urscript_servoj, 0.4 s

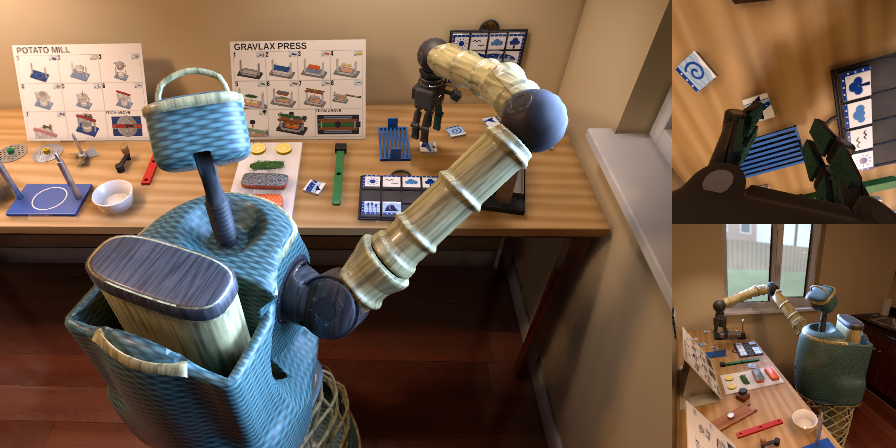R joints 141 36 41 99 -51 -75 143, 741 -231 105, -1 0 -100, -97 24 1, 62. Torso joints 428. Base. Camera -516 -501 997, 64 29 -71, 38 -92 -4
servoj([2.4692, 0.6312, 0.7208, 1.7215, -0.8937, -1.3136, 2.5007])
rq_move(113)
set_torso([0.428])
set_base([0.000, 0.000, 0.0000])

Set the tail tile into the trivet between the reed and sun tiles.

servoj([2.3702, 0.5740, 0.6721, 1.4361, -0.8608, -1.3498, 2.5406])
